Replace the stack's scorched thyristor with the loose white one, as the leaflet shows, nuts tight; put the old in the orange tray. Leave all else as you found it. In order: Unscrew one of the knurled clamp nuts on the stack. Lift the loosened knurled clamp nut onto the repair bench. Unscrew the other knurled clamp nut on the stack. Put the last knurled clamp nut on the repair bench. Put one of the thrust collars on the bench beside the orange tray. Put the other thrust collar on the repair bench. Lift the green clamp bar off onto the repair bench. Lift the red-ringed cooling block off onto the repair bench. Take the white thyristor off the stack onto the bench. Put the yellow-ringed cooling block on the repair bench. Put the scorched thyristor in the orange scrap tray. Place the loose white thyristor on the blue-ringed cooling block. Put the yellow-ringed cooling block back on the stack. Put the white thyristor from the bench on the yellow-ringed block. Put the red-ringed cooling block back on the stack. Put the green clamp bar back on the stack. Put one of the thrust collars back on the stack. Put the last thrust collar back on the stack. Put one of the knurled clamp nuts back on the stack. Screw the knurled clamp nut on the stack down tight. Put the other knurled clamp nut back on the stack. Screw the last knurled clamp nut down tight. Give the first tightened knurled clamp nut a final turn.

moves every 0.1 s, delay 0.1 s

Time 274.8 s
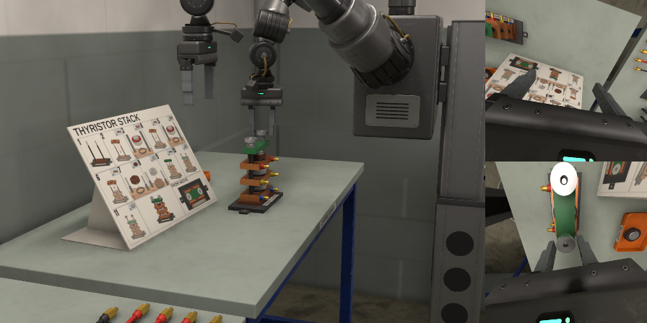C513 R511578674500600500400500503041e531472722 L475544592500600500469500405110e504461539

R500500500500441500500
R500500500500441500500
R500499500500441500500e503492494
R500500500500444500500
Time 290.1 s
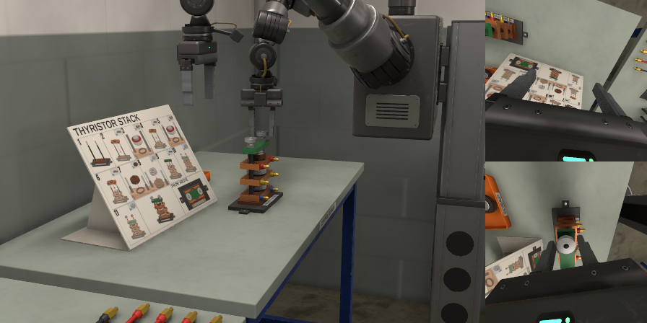C513 R511578674500600500600500496041e529477725 L475544593500600500469500405110e504461539

R500500501500440500500
R500500500500441500500e503493495
R500499500500441500500
R500500500500440500500
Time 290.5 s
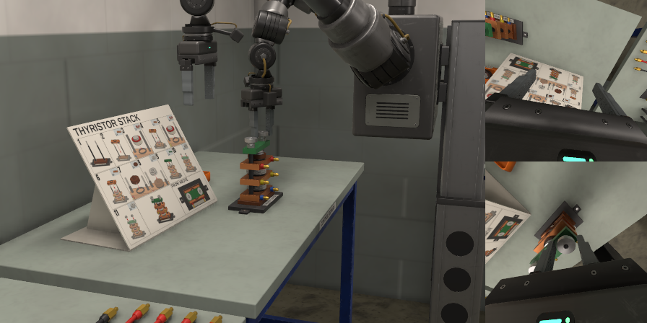C513 R511579674500600500572500570041e530474723 L475544593500600500469500405110e504461539

R500499500500440500500e502494495
R500500500500441500500
R500500500500441500500e503492494
R500500500499440500500
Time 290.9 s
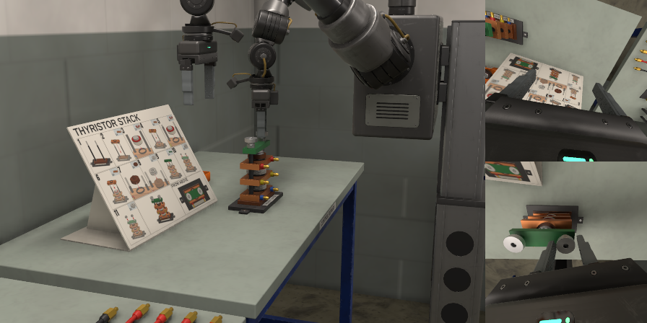C513 R511579674500600500499500600041e531472721 L475544593500600500469500405110e504461539

R500499500499440500500
R501499500500440500500e503492495
R501500500500440500500
R500500500500440500500e503492492
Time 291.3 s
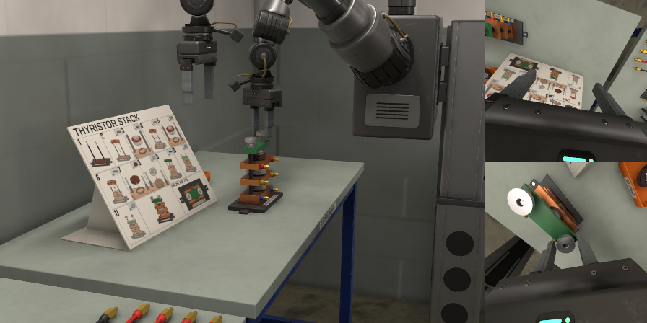C513 R511578674500600500426500568041e532469719 L475544593500600500469500405110e504461539

R500500500500441500500
R500500500500440500500
R501500500500441500500e503494494
R500500500499440500500
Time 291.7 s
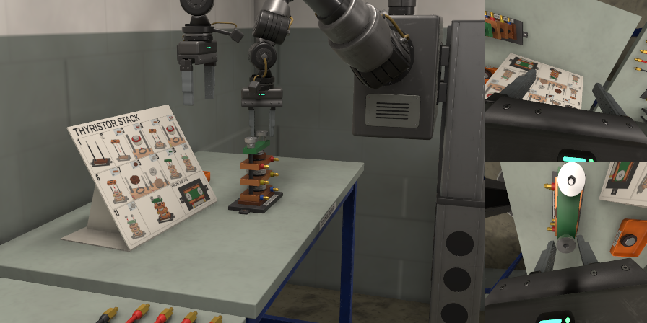C513 R511579674500600500400500494041e533467716 L475544592500600500469500405110e504461539

R500500501500440500500e503493493
R500500500500440500500
R500500500500441500500e503493491
R500500500500447500500
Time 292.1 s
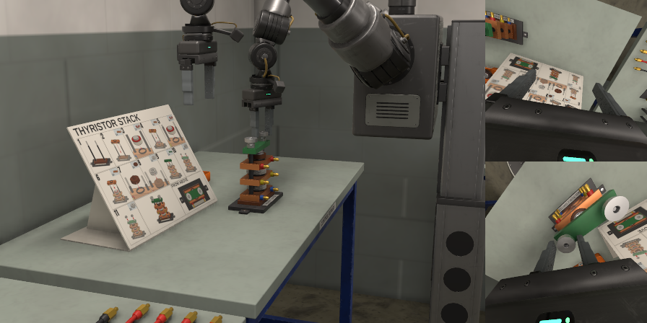C513 R511579674500600500435500424041e534464713 L475544593500600500469500405110e504460539

R500499500500461500500
R501499500500473500500
R501500500500477500500
R501501500500477500500e505492485
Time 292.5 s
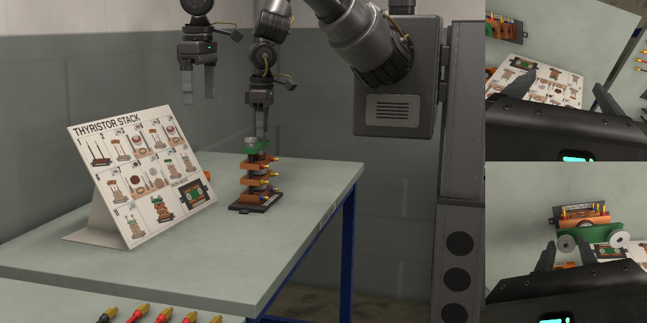C513 R511578674500600500482500402041e535463712 L475544593500600500469500405110e504461539

R500500500500480500500e512481465
Re512482467
R500498500500497500500
hold
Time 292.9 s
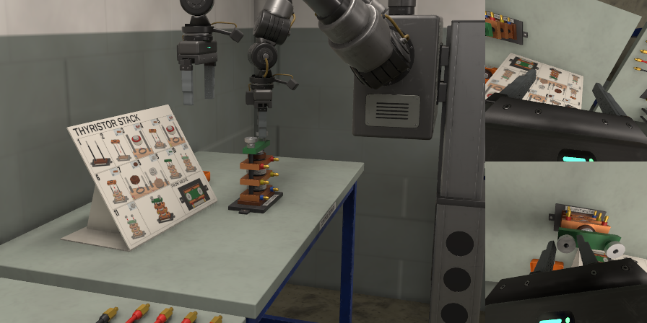C513 R511578674500600500504500400041e538457702 L475544592500600500469500405110e504461539

hold
R499501501500500500500
R500500500
R501500499500500500486
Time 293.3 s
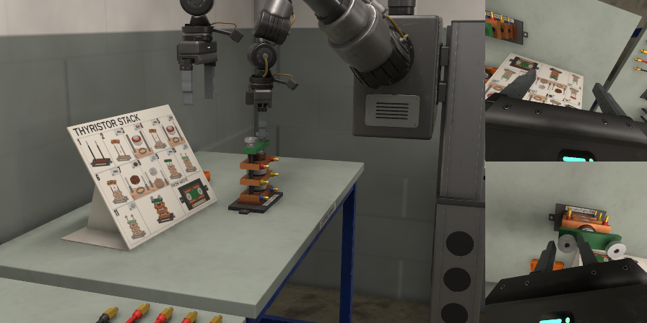C513 R511579675500600500504500400041e538457702 L475544593500600500469500405110e504461539

R501499499
hold
hold
R500500500500508500500e497503507
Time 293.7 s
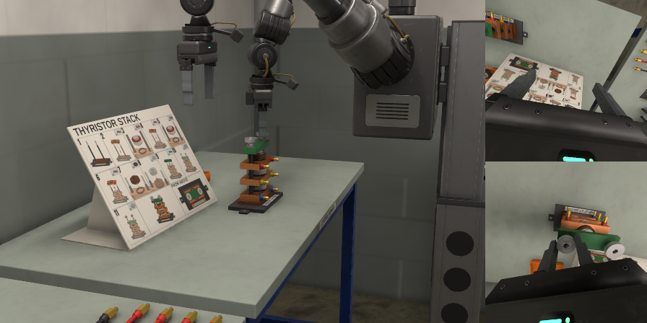C513 R511579674500600500504500400033e538457702 L475544593500600500469500405110e504461539

R500500500500529500493e490515527
R500500500500548500504e486523538
R500500500500558500500
R500500500499560500500
